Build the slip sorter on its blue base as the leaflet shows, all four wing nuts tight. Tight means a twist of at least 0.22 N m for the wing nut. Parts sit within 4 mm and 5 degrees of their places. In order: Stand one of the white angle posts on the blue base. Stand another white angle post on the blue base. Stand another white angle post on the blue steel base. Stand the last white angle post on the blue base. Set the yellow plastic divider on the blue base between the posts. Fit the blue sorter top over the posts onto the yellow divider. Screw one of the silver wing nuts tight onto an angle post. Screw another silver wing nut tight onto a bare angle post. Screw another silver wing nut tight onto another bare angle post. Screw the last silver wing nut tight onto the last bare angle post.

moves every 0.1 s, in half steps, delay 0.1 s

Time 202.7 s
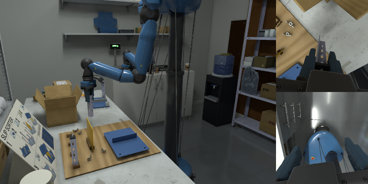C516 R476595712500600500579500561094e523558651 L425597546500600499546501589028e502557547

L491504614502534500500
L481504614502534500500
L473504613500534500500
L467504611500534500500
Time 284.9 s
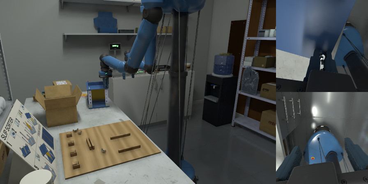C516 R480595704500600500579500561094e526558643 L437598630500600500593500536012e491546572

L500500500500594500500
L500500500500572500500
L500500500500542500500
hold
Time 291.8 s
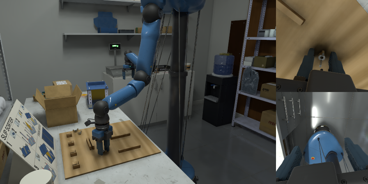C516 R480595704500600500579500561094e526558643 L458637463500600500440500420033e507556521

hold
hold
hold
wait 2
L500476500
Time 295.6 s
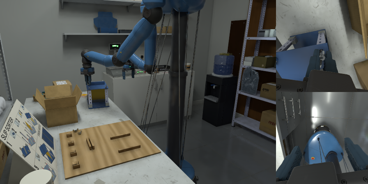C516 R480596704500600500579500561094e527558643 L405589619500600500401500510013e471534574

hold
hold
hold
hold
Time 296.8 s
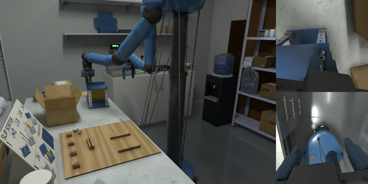C516 R480595704500600500579500561094e526558643 L405594621500600500400500495013e470533575

L500504500500438500500
L500504500500432500500
L500504500500436500500
L500506500498444500500
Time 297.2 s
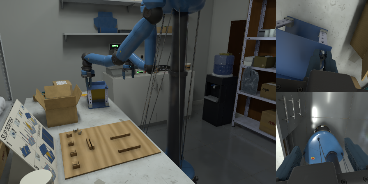C516 R480595704500600500579500561094e526558643 L405594621500600500413501451013e470533575

L500502500500466500500
hold
hold
L500508500
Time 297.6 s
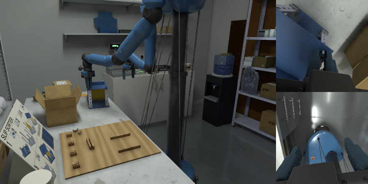C516 R480595704500600500579500561094e527558643 L405595621500600500429501430013e470533575

L500516500500506500500
L500512500500530500500
L500504500500560502500
L500504500500590502500
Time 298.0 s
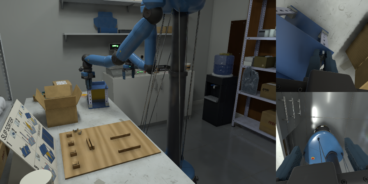C516 R480595704500600500579500561094e527558643 L405597621501600500422500437013e470533575

L500504500500610500500
L500504500500616500500
L500504500500618500500
L500504500500620500500
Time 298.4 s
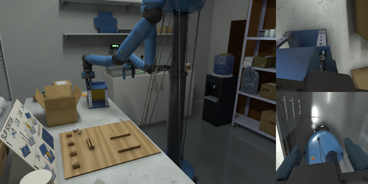C516 R480595704500600500579500561094e527558643 L405597621500600500400500508013e470533575

L500504500500620500500
L498504500500618500500
L498504500500618500500
L498504500500618500500
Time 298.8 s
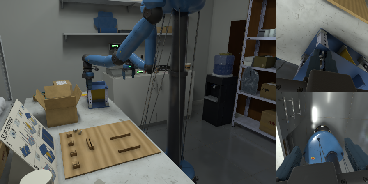C516 R480595704500600500579500561094e526558643 L405597621500600500444500583013e470533575

L498504500500618500500
L500504500500618502500
L500504500500620502500
L498504500500620500500
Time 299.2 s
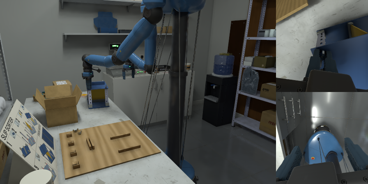C516 R480595704500600500579500561094e527558643 L405597621500600500530500595013e470533575

L498504500500618500500
L500504500500618500500
L500504500500620500500
L498504500500618500500
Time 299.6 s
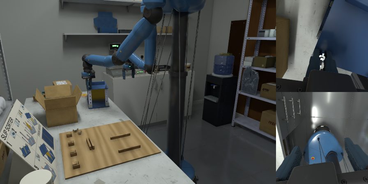C516 R480595704500600500579500561094e526558643 L405597621500600500593500536013e470533575

L498504500500618500500
L500504498500620500500
L500504500500618502500
L498504500500618502500
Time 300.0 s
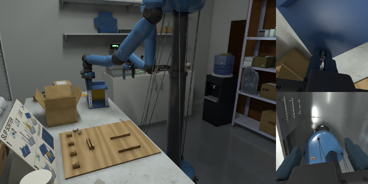C516 R480595704500600500579500561094e526558643 L405597621500600500586500449013e470533575

L498504500500618500500
L500504500500618500500
L500504500500616500500
L500504500500600500500
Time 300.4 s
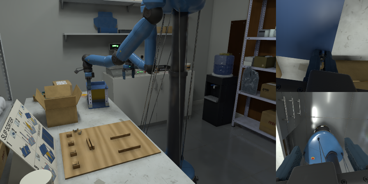C516 R480595704500600500579500561094e526558643 L405597621500600500515500401013e470533575

L498504498500576500530
L500504498500544500500
L500504500500516500500
L498502500500504500500
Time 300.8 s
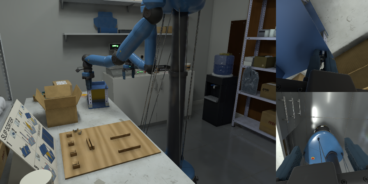C516 R480595704500600500579500561094e526558643 L405597621500600500459500409018e470533575

hold
hold
hold
hold
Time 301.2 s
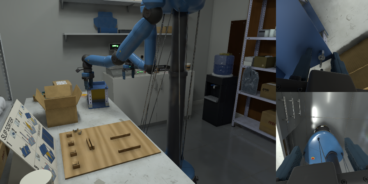C516 R480595704500600500579500561094e526558643 L405598621500600500458500409043e470532576

hold
L500500500500470500500
L500500500500436500500
L502500500500410500500
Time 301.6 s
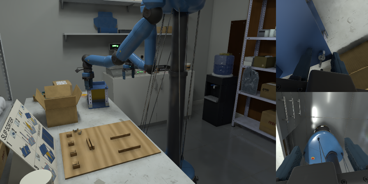C516 R480595704500600500579500561094e526558643 L405598621500600500473500404043e470532575

L502500500500392500500
L500500500500384500500
L500498500500382500500
L500498500500382500500
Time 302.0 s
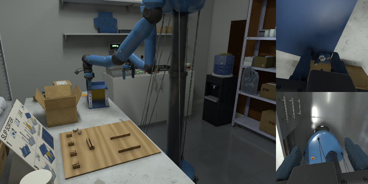C516 R480595704500600500579500561094e526558643 L405598621500600500552500415043e470533575

L500500498500384500500
L500500498498384500500
L502500500498382500500
L502498502500384500500
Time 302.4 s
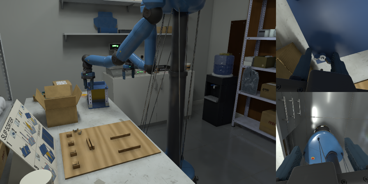C516 R480595704500600500579500561094e526558643 L405598621500600500599500487043e470533575

L500498500500384500500
L500500498500382500500
L500500500500382500500
L500500500500382500500
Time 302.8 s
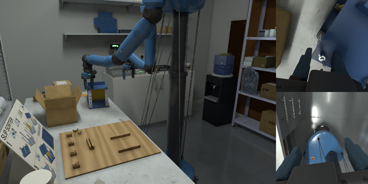C516 R480595704500600500579500561094e526558643 L405598621500600500572500570043e470533575

L500498500500384500500
L500498500500384500500
L500500500500382500500
L500500500500384500500
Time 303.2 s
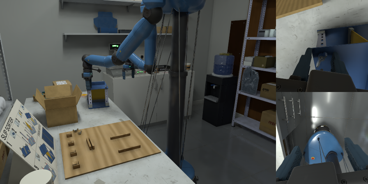C516 R480595704500600500579500561094e526558643 L405598621500600500491500600043e470533575

L500498500500384500500
L500498500500382500500
L502500500500382502500
L502500500500384502500
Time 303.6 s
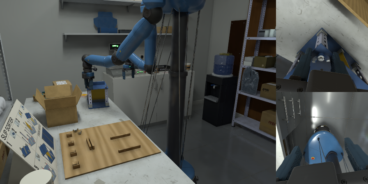C516 R480595704500600500579500561094e526558643 L405598621500600500416500554043e470532575

L500500500500384500500
L500498500500382500500
L500498500500386500500
L500500500500402500500
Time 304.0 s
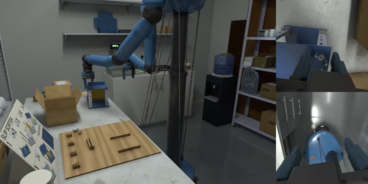C516 R480595704500600500579500561094e526558643 L405597621500600500405500469043e470533575

L500500500500424500460
L500500500500458500460
L500500500500486500460
hold
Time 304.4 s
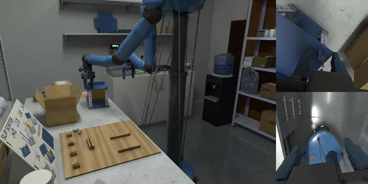C516 R480595704500600500579500561094e526558643 L405598621500600500429500430041e470533575

L502498500500500500467
hold
hold
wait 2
L500498498500532500500
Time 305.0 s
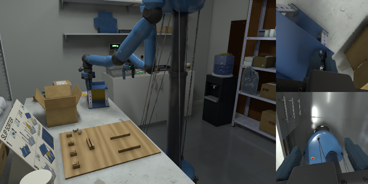C516 R480595704500600500579500561094e526558643 L405598621500600500429500429012e470533575

L500498500500566500500
L500500500500590500500
L500500498500608500500
L500500498500616500500
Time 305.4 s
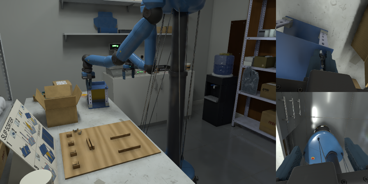C516 R480595704500600500579500561094e526558643 L405598621500600500406500466012e470533575

L498500498500616500500
L498500498500616500500
L498500498500618500500
L498500498500618500500
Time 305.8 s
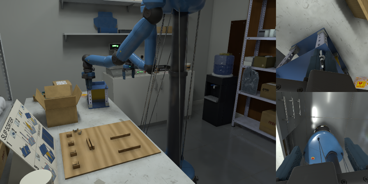C516 R480595704500600500579500561094e527558643 L405598621500600500414500551012e470533575

L498500498500616500500
L498500500500618500500
L498500500500618500500
L498500500500618500500
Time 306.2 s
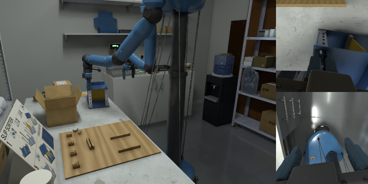C516 R480595704500600500579500561094e527558643 L405598621500600500486500599012e470533575

L498500500500618500500
L498500500500616500500
L498500500500616500500
L498502500502618500500
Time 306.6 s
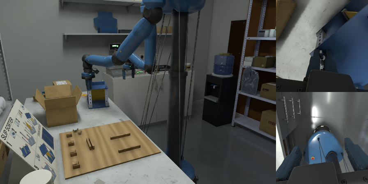C516 R480595704500600500579500561094e526558643 L405598621501600499569500573012e470533575

L498502500502618500500
L500502502500616502500
L500502502500616502500
L500502500500618500500
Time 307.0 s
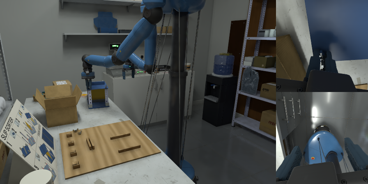C516 R480595704500600500579500561094e526558643 L405598621500600500600500492012e470533575

L500502500502618500500
L500502500500618500500
L500502500500616500500
L500502500500616500500
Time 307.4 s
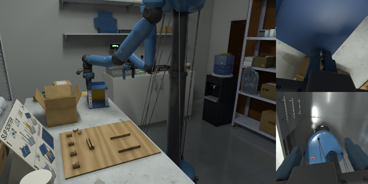C516 R480595704500600500579500561094e526558643 L405598621500600500555500417012e470533575

L500502500500614500500
L500502500500598500500
L500502500500576500531
L500502500500544500500
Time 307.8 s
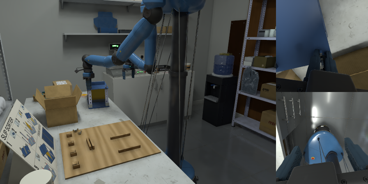C516 R480595704500600500579500561094e526558643 L405598621500600500476500403012e470533575

hold
hold
hold
hold
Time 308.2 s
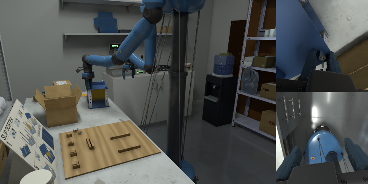C516 R480595704500600500579500561094e526558643 L405598621500600500457500409032e470533575

hold
hold
hold
hold
L500500500500470500500
